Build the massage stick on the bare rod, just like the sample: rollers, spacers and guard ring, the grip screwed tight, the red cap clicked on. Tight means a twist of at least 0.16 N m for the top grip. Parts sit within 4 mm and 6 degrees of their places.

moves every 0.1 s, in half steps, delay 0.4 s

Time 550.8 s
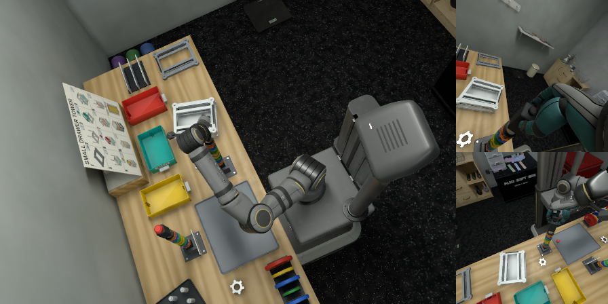C566 R430776387481598508540500592014t512520604i513557606m505537553e472773309

R499498498498502501500
hold
hold
R499500498499498498500t501513497i501487497
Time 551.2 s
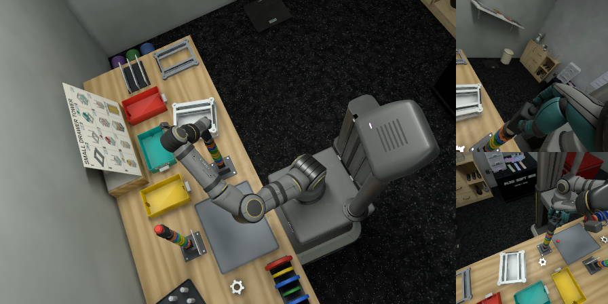C566 R430776387487598516575499566015t513520604i513557606m505538552e467771315

R500500500499494498500t500504499i500496499
R500500500500492500500t500499500i500501500
R500500500500488500500t500499500
R500498500500478500500t500498500i500501500
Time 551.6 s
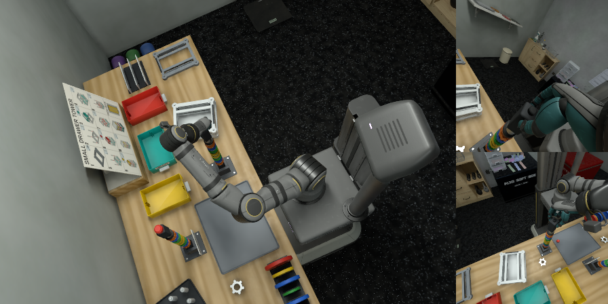C566 R430776387487598515576500565015t513520604i513557606m505538552e467771316

R500498500500462500500t500498500i500502500
R500496503500430500500t500494500i501506500m500500502
R501496504500398500500t500490500i501512499m500499505
R501496504500372500500t500491500i500511499e606440453
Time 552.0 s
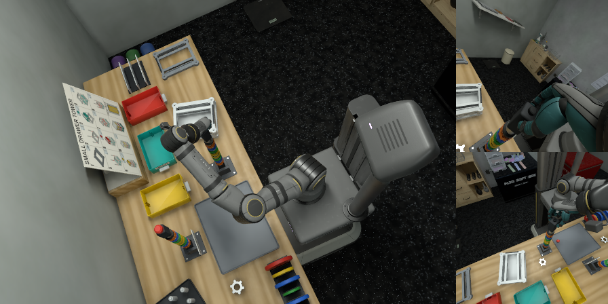C566 R430776387487598515574500567017t513519604i513559606m505538552e468771315

R501496504500360500500i500507500m500500505
R501498504501356502500m500500505
R499498506501356502500
R497500507501356502500i500499500m500499503
